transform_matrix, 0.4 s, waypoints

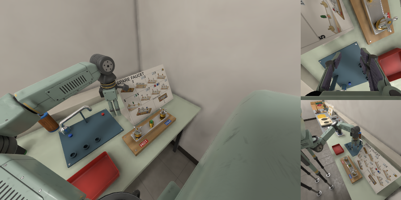R 634 -187 152, 0 0 -100, -89 45 0, 53. Base. Camera 219 -58 535, 57 -53 -63, -68 -74 0
matrix: -0.453 -0.891 0.000 0.634 -0.891 0.453 -0.002 -0.187 0.002 -0.001 -1.000 0.152; gripper: 0.053
base: 0.000 0.000 0.000

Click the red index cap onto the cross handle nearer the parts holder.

matrix: -0.284 -0.959 0.004 0.787 -0.959 0.284 -0.002 -0.143 0.001 -0.004 -1.000 0.100
